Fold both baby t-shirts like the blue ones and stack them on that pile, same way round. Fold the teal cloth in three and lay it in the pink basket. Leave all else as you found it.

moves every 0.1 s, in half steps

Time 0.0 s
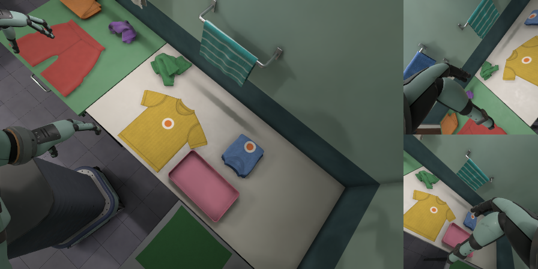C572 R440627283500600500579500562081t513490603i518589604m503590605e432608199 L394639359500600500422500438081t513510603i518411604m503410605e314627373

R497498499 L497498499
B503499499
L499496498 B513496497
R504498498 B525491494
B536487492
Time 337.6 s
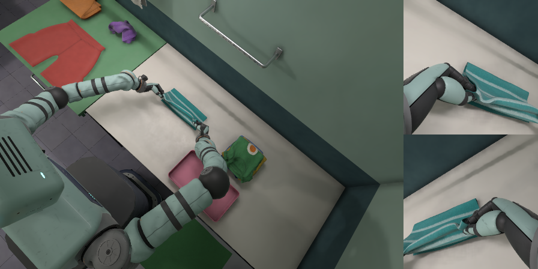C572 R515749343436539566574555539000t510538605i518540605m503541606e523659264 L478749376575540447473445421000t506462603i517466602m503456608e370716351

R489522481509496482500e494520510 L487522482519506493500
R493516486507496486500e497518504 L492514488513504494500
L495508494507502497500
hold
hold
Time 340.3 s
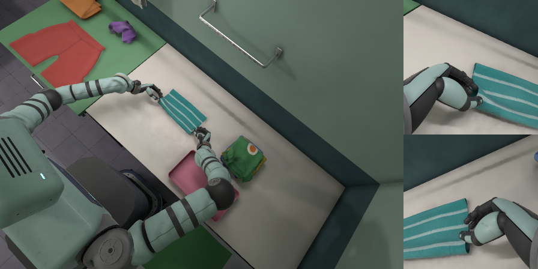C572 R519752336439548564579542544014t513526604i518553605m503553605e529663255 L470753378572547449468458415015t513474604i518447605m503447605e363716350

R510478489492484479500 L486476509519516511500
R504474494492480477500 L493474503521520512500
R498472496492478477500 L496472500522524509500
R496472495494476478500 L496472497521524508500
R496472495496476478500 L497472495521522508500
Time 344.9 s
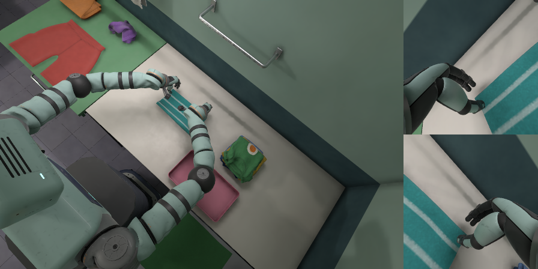C572 R526750357500600500566500575030t512518604i518560605m503561605e517682268 L489750389501600498435499424031t513482604i518439605m503440605e400698357

R497536499 L504540498
R499528498 L499530498502500499500
R498518496 L497520499
R498508496
L496502497
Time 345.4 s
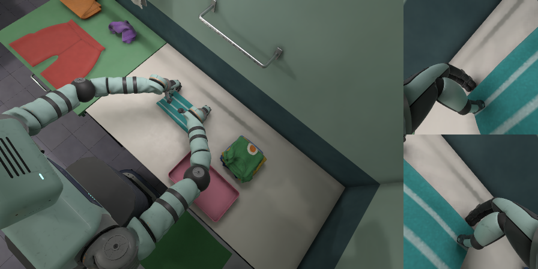C572 R526757357500600500566500575029t512519604i518560605m503561605e514686269 L490757389500600500434500424030t513482604i518439605m503440605e402700354

hold
hold
Rt500504500i500495500m500495500 Lt500496500i500504500m500504500
L499502498
Ri500495500m500495500 Li500504500m500504500
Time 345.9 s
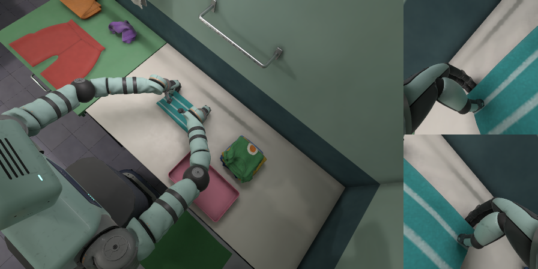C572 R526757357500600499566501575023t512520604i518556605m503557605e513686270 L490757389500600500435500424025t513479604i518442605m503443605e403700354

Rt500504500i500495500m500495500 Lt500496500i500504500m500505500
Rt500504500i500495500m500495500 Li500504500
Ri500495500m500495500 Lt500496500i500504500m500505500
Rt500504500i500494500m500495500 Lt500496500i500504500m500505500
Rt501504500i500494500m500495500 Lt500496500i500504500m500505500
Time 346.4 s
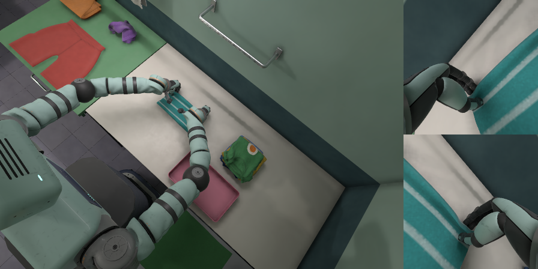C572 R526757357500600499566501575014t512523604i518549606m503550605e513686270 L490757389500600500435500424016t513477604i518448605m503449605e403700354

Rt501505500i500494500m500495500 Lt500496500i500504500m500505500
Rt501505500i500494500m500494500 Lt500495500i500505500m500505500
Rt501506500i500493499m500494500 Lt500494500i500505500m500506500
Rt500506500i500493498m500494499 Lt500499500i500506500m500506500
Rt500501500i500494498m500494499 Li500506500m500507499
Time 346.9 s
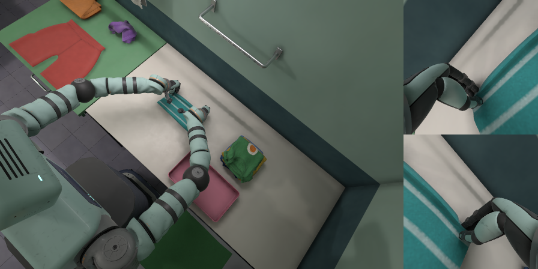C572 R526757357500600500566501575004t512526605i518542605m503543606e513686270 L490757389500600500435500424010t512476605i518453606m503454607e403700354

Rt501509498i499494498m500497498 Li500506499m500508498
Rt503523491i497486494m501493496 Li500507498m500508498
Rt505535483i496478488m501489493 Lt501490498m501504498
Rt506537480i496477486m501488493 Lt502476492i498513494m501507495
Lt504465483i497520489m502511492
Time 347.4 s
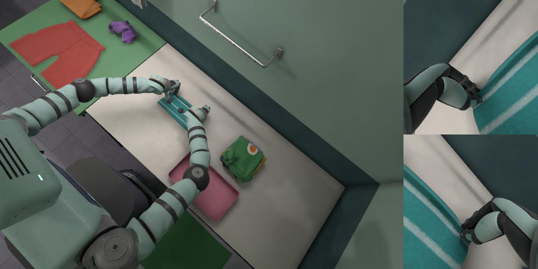C572 R526757357500600500566501575000t512529604i518539604m504540604e513686270 L490757389500600500435500424000t513472604i519460605m503459605e403700354

Ri496477486 Lt504465481i496521488m501512493
Rt506537479i496477485m501488493
L498502496i496522487
R498502496 Lt504465480i496523486m501512493
Lt504464480i496524486
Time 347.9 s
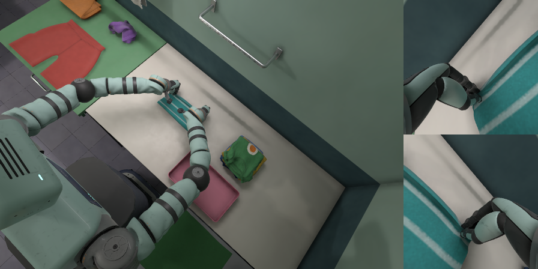C572 R526757357500600500566500575000t512529604i518539605m504540605e514686269 L490757389500600500434500424000t513471604i518460605m504461604e402700354

hold
L496502497
R498502496 Lt505463480i496524485m501513493
hold
hold
R500502496m501487493 L496502497
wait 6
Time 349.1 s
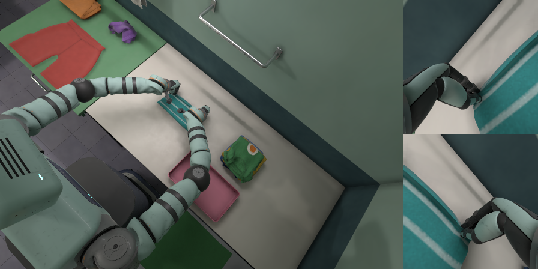C572 R526757357500600500566500575000t512530604i518539604m504540605e514686269 L490757389500600500434500424000t513471604i518460605m504462605e402700355

R498490496502500499500 L496490497
R497476495503500496500 L496476497502500499500
R494460492505500496500 L495460494505500496500t505463479
R490450489505500496500e523470487 L489448490506500495500
R488446484506498495500 L486444484506502495500
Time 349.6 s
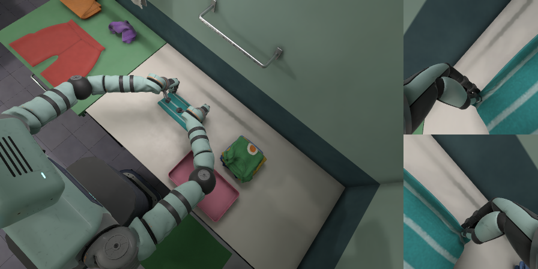C572 R525751356502600502566497575000t512530604i518539604m504539605e518682266 L489751388502600502434503425000t513471604i518460605m504462605e398700357

R484448481506496495500 L484448481506504495500
R481452478506494495500 L481454478506504495500
R480456476506494495500 L478456477506504493500
R479456474506496495500 L478454477506504493500
R479456474506496495500 L477456475506506495500e475488512
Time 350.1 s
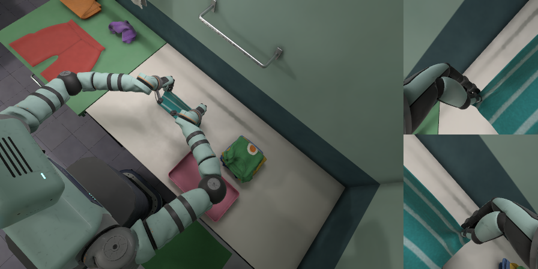C572 R520737350508599510562487577000t512530604i518539604m504539605e526675259 L484737382509599509432513428000t514471604i518459605m504462605e389699361

R479456474505496496500 L478458473506506495500
R478456473505496496500 L478458473505504496500
R478458473506496495500 L477458475505504496500
R478458473506496495500e512478483 L476458473505504496500
R476460472505496497500e510476484 L474458473505504496500
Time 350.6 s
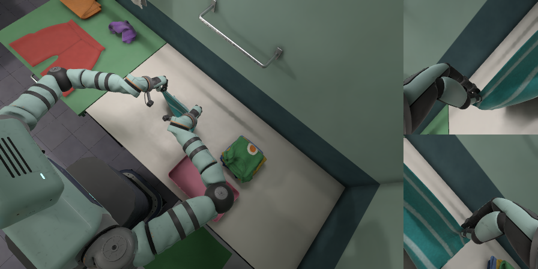C572 R515725344513598517558479579000t512530604i518539604m504539605e530670253 L478726375515598514430520432000t514470604i518459605m504462605e381696363

R477462471504496498500 L476460473505502496500
R483468477503498496500 L481468478503502496500
R488480484503498496500 L486480484502502499500
R493488490 L492490493
hold
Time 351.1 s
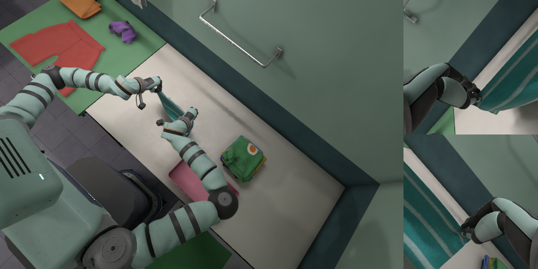C572 R510719338514597520556475579000t512530604i518539604m504539605e532666250 L474719371517597516429524433000t514470604i518459605m504462605e377695364

hold
R499498498
hold
hold
hold
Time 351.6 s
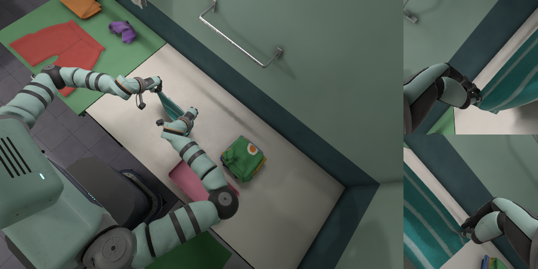C572 R510719339514597520556476579000t512530604i518539604m504539605e532666250 L474719371517597516429524433000t514470604i518459605m504462605e377695364

R500480500502500499500 L500480500503502496500
R503462501504498498500 L501460502505502496500
R503446501505496497500t506536480 L501444502505502496500
R503432501506498495500 L503432501506502493500
R503426501508498494500e502462495 L504426503506502493500
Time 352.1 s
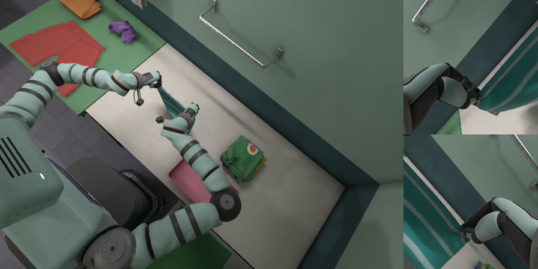C572 R511708339516596524554471579000t512530604i518539604m504539605e532661248 L475708372521596519429529435000t514470604i518459605m504462605e378691366

R504430503506496495500 L502428504506504493500e506464513
R504444503505498496500 L501444502505504496500
R500460500505498497500 L501460502503502496500
R499478498 L500478500
L499492498502500499500
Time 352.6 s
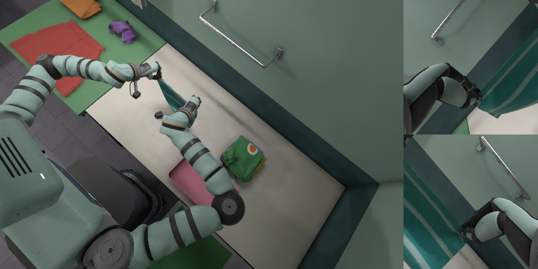C572 R512695340519594529551466579000t512530604i518539604m504539605e533654247 L475695373526594522429534438000t514470604i518459605m504462605e379684368

hold
hold
hold
hold
hold
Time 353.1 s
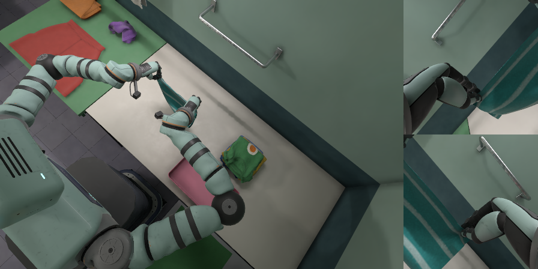C572 R512695341519594529551466579000t512530604i518539604m504539605e533654247 L475695373526594522429534438000t514470604i518459605m504462605e379684368

hold
hold
R506508504498500501500 L504508505498500501500
R512520512496500502500 L510520513499500503500
R517532518496500502500 L516532519497500504500
R519542522496500502500 L519540522495500504500
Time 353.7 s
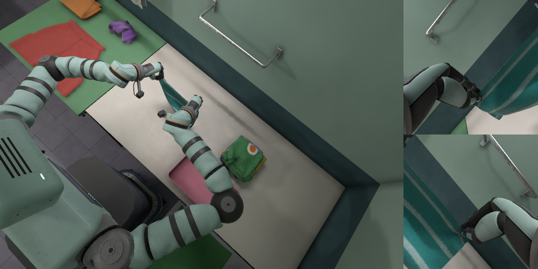C572 R514699343518595527551468580000t512530604i518539604m504539605e532657248 L477699375525595521429532438000t514470604i518459605m504462605e380686367

R518548520497500504500 L518546520497500504500
R517550517497500504500 L515550517499500503500
R512550512496500502500 L510552513499500503500
R508552507e493528512 L506552508498500501500
R505556502e494530510 L502556504498500501500
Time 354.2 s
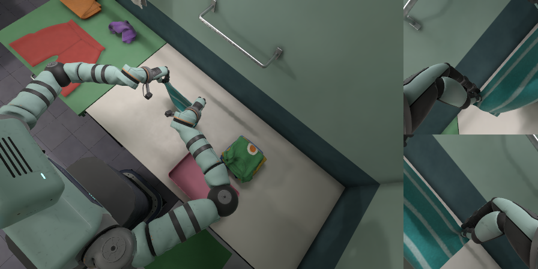C572 R518715348515596523552473581000t512530604i518539604m504539605e531665252 L482715380521596518428528437000t514470604i518459605m504462605e382692365

R501554497500500500500 L499556498
R497556495 L496556497
R495554494 L495552494
R486548484502500499500 L486546484502500499500
R478536473 L476536473
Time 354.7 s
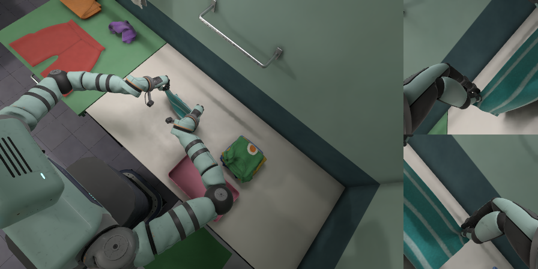C572 R517730347515596523552472581000t512530604i518539604m504539605e530675252 L481730379521596518428528437000t514470604i518459605m504462605e380700361

R469520462504500498500 L468520464503500496500e471518494
R464510455505500497500e505514482 L462510456503500496500e466514494
R461506454505500496500 L460506453503500496500
R461508454503500496500 L459506455505500496500
R464512455504500498500 L462512456505500496500
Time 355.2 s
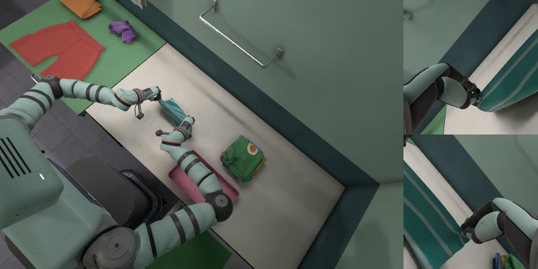C572 R508735335518595527552468579000t512530604i518539604m504539605e531680247 L471735367524595521429532438000t514470604i518459605m504462605e370706358

R464516455505500497500 L463516458503500496500
R464520457505500496500e496530486 L463520460503500496500
R465524459505500496500e495530489 L465524459505500496500
R465528459505500497500e491536486 L466528461505500496500i495526484
R466530461504500498500 L466530461505500496500
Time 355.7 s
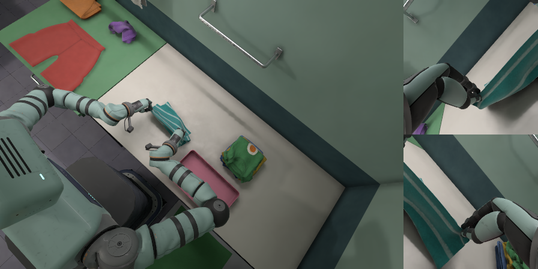C572 R498741324520593531551462578000t512530604i518539604m504539605e530690242 L461741356528593525430538439000t514470604i518459605m504462605e361713352

R467530463503500496500 L467530463e470516479
R469534462505500496500 L467534463503500496500t504463479e471516481
R470536465 L469536466
R471536467504500498500 L472536469504500498500
R479528474 L479528474
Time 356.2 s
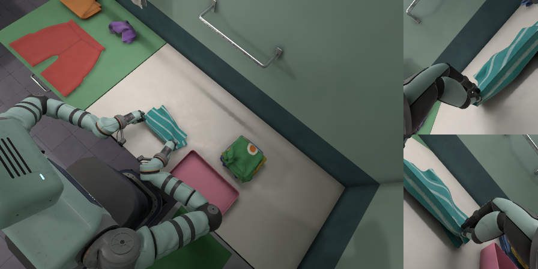C572 R490751315523591535550459576000t512530604i518539604m504539605e525702237 L453751347531591527432541440000t514470604i519459605m504462605e352719345

R485518483e492512497 L485518483
R493508490 L491510491
R498502496
L499498498
L499496498501500497500
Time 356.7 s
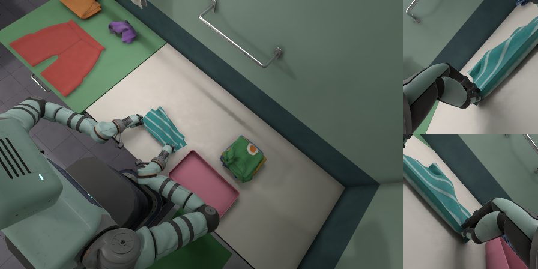C572 R488754312523591535550458576000t512530604i518539604m504539605e524704237 L451755344531591528432542440000t514470604i519459605m504462605e351720343

hold
hold
R499496498498498501500t506535481i496477486 L499498498499500503500t504464480
R498496496496498502500t504526488i498486492m500495496 L499496498496500506500t502473488i497517491m500505496
R498496496495500503500t502507497i500504499m500509499 L496494497495500504500t500493497i499499499m500491499
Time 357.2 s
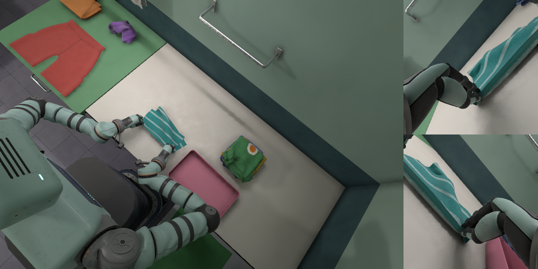C572 R488754312522592534550460577000t512530604i518539604m503539605e525703237 L451754344530592526431540439000t514469604i519458605m503462605e351720343

R498496496495500503500t501493500i500516502m500517501 L496496497495500504500t499508500i500486501m500484501
R496494495495500504500t501489500i500519500m501515500 L496496497496502506500t499511500i499484499m501480501
R496494495495500504500t501487501i499517500m501513500 L497496495495502504500t498513501i499484499m502484500
R496496497495500503500t500493501i500507500m500505500 L498496496497500504500t499507500i499493499m501493499
R498496496495500503500 L498496496497500504500t500502500m500499500
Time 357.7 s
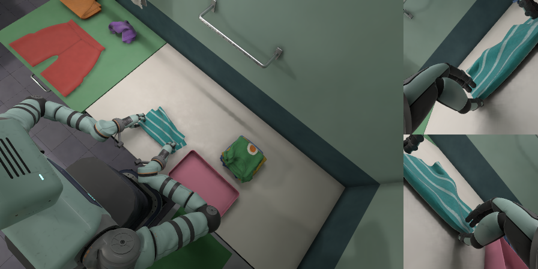C572 R487754311519594529551465579023t513522604i517558605m504557605e525702237 L450754344527594523429535438024t513479604i517442605m504442605e351719344

R498496496495500504500 L498494496495500504500
R498496496495500504500t500501500i500499500 L498494496496500506500
Ri500499500 Li501501501
hold
hold
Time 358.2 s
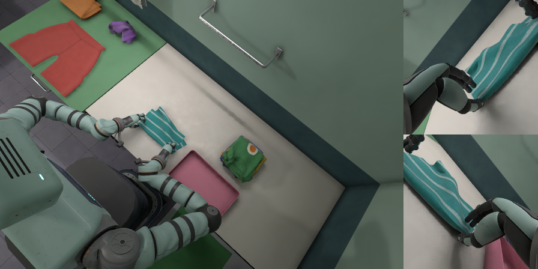C572 R487754311517595526552469580024t513521605i518558605m503558605e526701237 L450754343523595520428531438025t513479604i518442606m503442605e352719344

hold
hold
R499498498
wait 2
R498486496495498503500 L494486496495500504500
R498474492489496505500 L492472497493502508500e504484518
R502460490486494509500 L492460502491506513500e510472531
R506452495483492510500 L493452508488508517500
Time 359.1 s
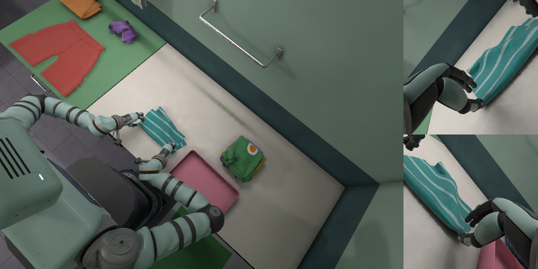C572 R487749309512597520550477583024t513521605i518558605m503558605e528697237 L449749343518597515425523438025t513479604i518442606m503442605e353716348

R515450499483492510500e527434505 L496450515487510515500
R520454506485492509500 L499454522489510514500
R519466507489492505500 L502466523492508511500
R516476506493494503500 L501478517494504507500
R508486503 L500486509499502503500
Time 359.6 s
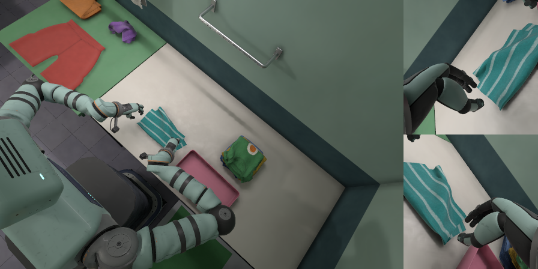C572 R491740310505600508545490589024t513521605i518558605m503558605e533683237 L448740348508600505419510442025t513479604i518442606m503442605e355706356

hold
L499498498500500500500
hold
R500500500t500497500i500503500m500502500 L500498500t500502500i500498500m500498500
R505502506496502502500t500494500i500506500m500506500 L504502505500496500500
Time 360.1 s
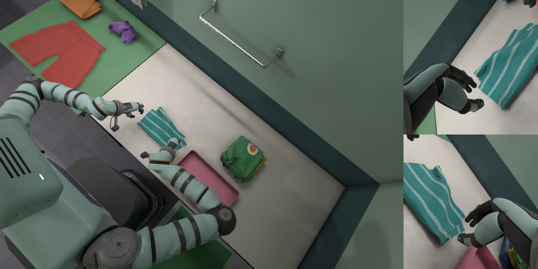C572 R492739311504600507545492589026t513520605i518559605m503559605e534682237 L448739349507600505419509442026t513480604i518442606m503442605e355706356

R509506515491506504500 L511506510498490501500
R514510524486508509500 L518510516497486504500
R519512531483508510500 L523514520497484504500
R521514534481510511500 L524516522499482503500
R521514534481510511500 L524516522499482503500
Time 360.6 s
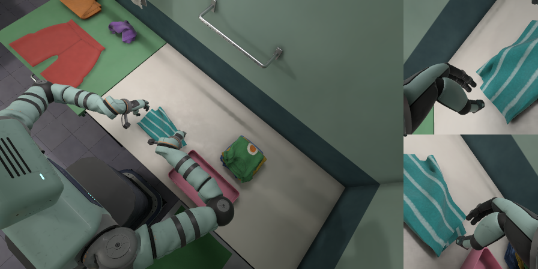C572 R496743318496600493552508585036t512515604i518563605m503564605e532681244 L453743354504600503427505432028t513481604i518441606m503441605e362709355

R520512533481510511500 L524516522497482504500
R518512534482510513500 L524516522497482504500
R521514534482510513500 L524516522496482502500
R520514533484510512500 L524514522498484501500
R516510525489508510500 L519510517498486501500
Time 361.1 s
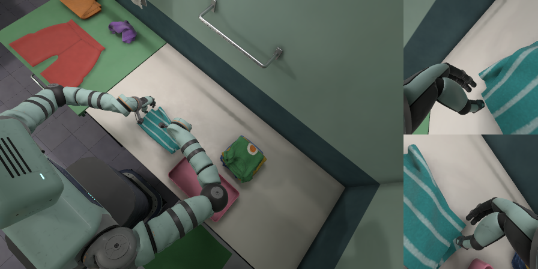C572 R502748328481595475557531576036t512515604i518564605m503564605e527680254 L461749361501600500440501420028t513481604i518441606m503441605e372712354

R511506515492504506500 L511506510498490501500
R504502505 L506500504
R500498500500502500500
hold
hold
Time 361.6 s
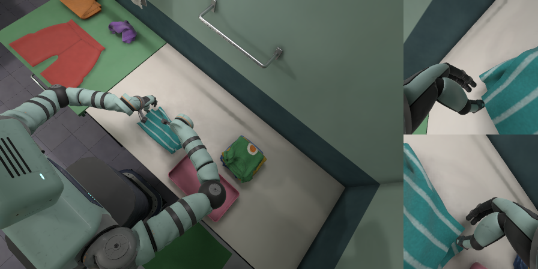C572 R503749330479594473558534574036t512515604i518564605m503564605e526681256 L462750362500600500443500418028t513481604i518441606m503441605e374713353

R499502498 L497504499
R499508498 L497510499
R498512496 L499516498
R498514496 L501520497e502500499
R499516498 L499520498
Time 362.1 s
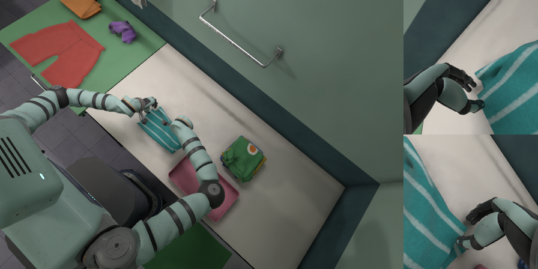C572 R503752329479594473558534574036t512515604i518564605m503564605e525683256 L462754362500600500443500418028t513481604i518441606m503441605e374714353

R497516499 L497520499
R498512496 L499516498
R498506496 L499510498
R499502498
hold
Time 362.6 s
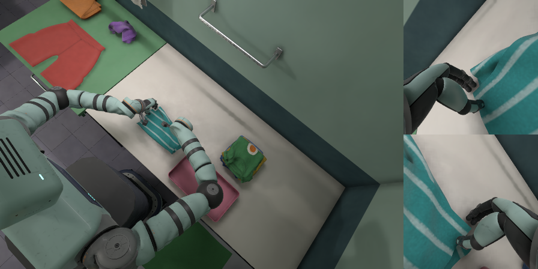C572 R502755329479594473558534574036t512515604i518564605m503564605e524685256 L462757362500600500443500418028t513481604i518441606m503441605e374714352

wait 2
Rt500506500i500494500m500495500 Lt500496501i500506500m500505500
R496498497
Rt500506500m500495500 Lt500495500i500507500m500505500
R498498496t500505500i500494500m500495500 Lt500494500i499507500m500506500
R497498495t500504500i500494500m500495500 Lt500494500i500507500m500505500
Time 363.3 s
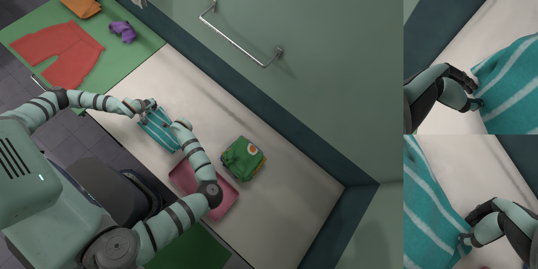C572 R502756329479594473558534574025t513521605i518558605m503559605e524685256 L462757362500600499443500418020t512479605i518447606m503446605e374714352

R496500495t500504500i500494500m500495500 Lt500495500i500507500m500506500
Rt500504500i500494500m500495500 Lt500494500i500507500m500506500
R496498497t500504500i500494500m500495500 Lt500493500i500507499m500506500
R496498495t500505500i500494500m500495500 Lt501493499i500508498m500506499
R497500495t500505500i500494500m500495500 Lt501492499m500506500
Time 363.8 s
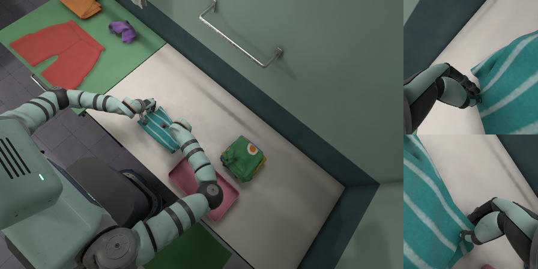C572 R501756328479594473558534574009t513527605i518548606m503550605e525685256 L462757362500600499443500418002t512471605i518458605m503455605e374714352

R497500495t500505500i500493500m500495500 Lt501492500i500504499m500506500
R496498495t500505500i500493499m500494500 Lt500498500m500505500
Rt500505500i500493498m500494500 Lt502483494i498511495m501506497
R499498498t500506499m500494499 Lt504469485i496519490m502511494
Rt500508499m500494499 Lt506459476i496525484m502513491
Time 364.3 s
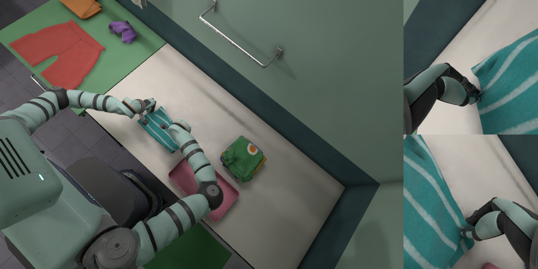C572 R501756327479594473558534574000t513531606i519542606m503543606e525686256 L462757362500600500443500418000t511468605i517460605m504464604e374714352

R499498498t501511496i498492497m501497498 Lt507461477m501510494
Rt503526489i497483492m501492496
Rt505537479i495475486m502488493
Rt506540476i496473483m501487492
Ri496474484
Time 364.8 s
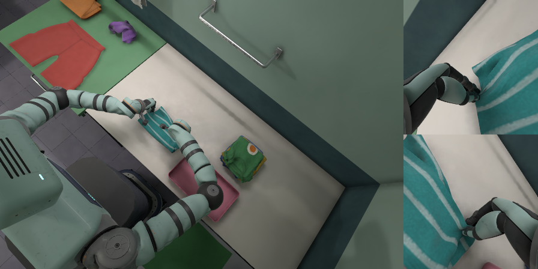C572 R501756327479594473558534574000t511534605i518540605m503540605e525686256 L462757362500600500443500418000t512465605i518460605m504466603e374714352

hold
Rt507537478m501488493
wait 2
R498490496504500498500 L498490496
R497480495505500496500 L496478495500502500500
R495468494508500494500e511480495 L494464492500504500500
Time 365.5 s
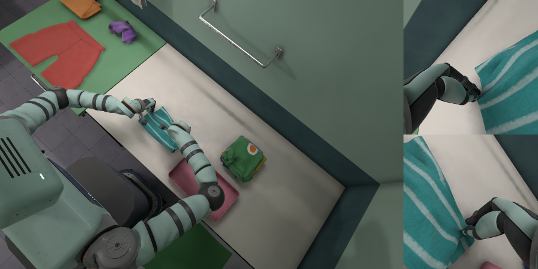C572 R501755327480595474558532574000t511535605i518540605m504541605e526685255 L462756362500600500442500418000t511464604i518461605m504465603e373714352

R493462490511500490500 L490454489500506500500i497519487
R491458486513500490500 L490452489502506499500
R489454485515498489500 L490452487504506498500
R491454485516498488500 L487454486505506497500t501501501i500493503m500494502
R491456485516498488500 L487454486506506495500e490484511
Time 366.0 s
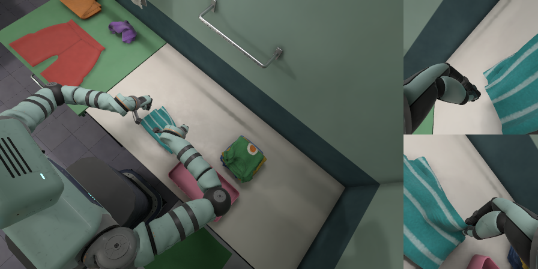C572 R499745325489598486560517578000t511535605i518539605m504541605e530679251 L459745359502600501438502422000t511463604i517465603m504464604e371711355

R489454485516498488500 L489454485506506495500
R490452487516498486500 L490454489506506495500t502496498i500501499m500499500
R492452488514498487500 L493454490506506495500t502495497
R494452492515498489500 L495452494506506495500t502496497i501501499m499500500
R494454492513498490500 L495452494506508495500t501496498
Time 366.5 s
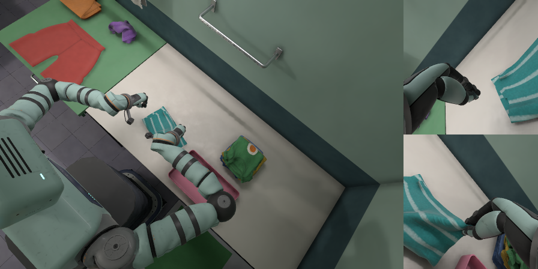C572 R497732322502600502560498580000t511534605i518539604m504541605e532674247 L457732357507599508434510426000t511463604i518462604m504460604e368707357

R497452493513498490500 L495452494508508494500t501499499i501498501m499498501
R496452495514498491500 L496452495507508492500t500500499i501496501
R496454495514498491500 L498454496506508493500
R497462495509498491500 L498462496505506496500
R498474496506498495500e502484499 L499474498503504496500i501497501
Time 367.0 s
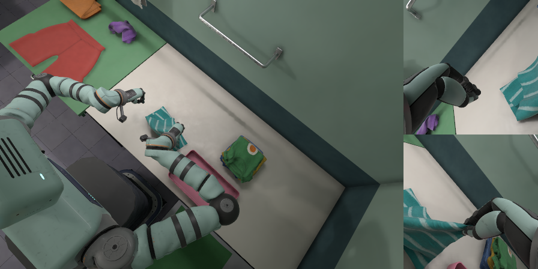C572 R496719321511598515557481580000t511534605i518539604m504540605e533669246 L456719356514598513429520432000t510463603i518462604m503459605e367703360

R499486498 L499486498502502499500
hold
Li501497501
hold
R499496498 Lt500501500i502497501m499499501
R501488502 L500498500t500506501i502492502m499494501
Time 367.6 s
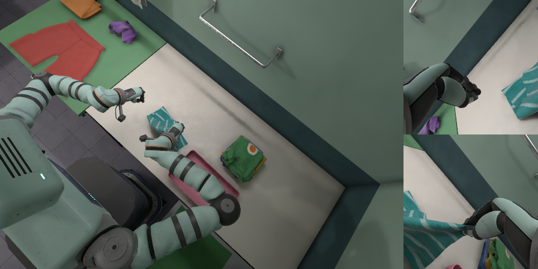C572 R497718321512598517556480580000t511534605i518538604m504540605e533668246 L456718356515598514429520433000t510463602i519461605m502458605e367703360

R504478505 L504498503500502500500t499517502i502482503m498485502
R507470510502498499500 L507498506500504500500t500523501i502473502m500483500
R511464515 L509500509500506500500i501482500m501484499
R513464518500498500500 L511502510498508501500t501511500i499486499m501489499
R514466520500496500500 L515504513498510501500t501504500i498495498m501494500
